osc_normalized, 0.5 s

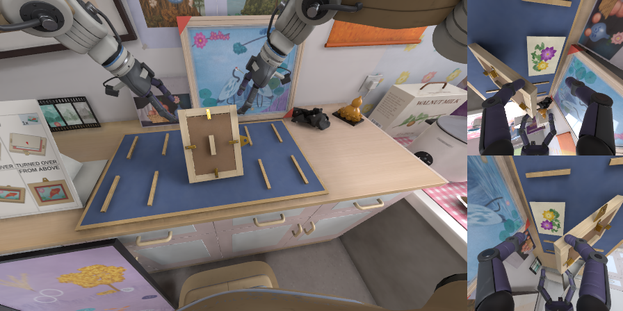R 568 -113 198, 30 40 -86, -95 19 -25, 67, tips 0 -43 146, 0 41 146. L 565 96 197, 28 -41 -87, 96 15 24, 68, tips 0 42 146, 0 -42 146. Base. Head -10 47. Camera 115 -14 444, 67 -12 -73, -17 -99 0

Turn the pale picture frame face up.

[0.022, -0.001, 0.160, 0.000, 0.000, 0.000, -0.15, 0.000, 0.000, 0.000, 0.000, 0.007, 0.004, 0.024, -0.001, 0.163, 0.000, 0.000, 0.000, -0.10, 0.000, 0.000, 0.000, 0.000, 0.000, 0.000, 0.000, 0.000, 0.000, 0.000, 0.000]
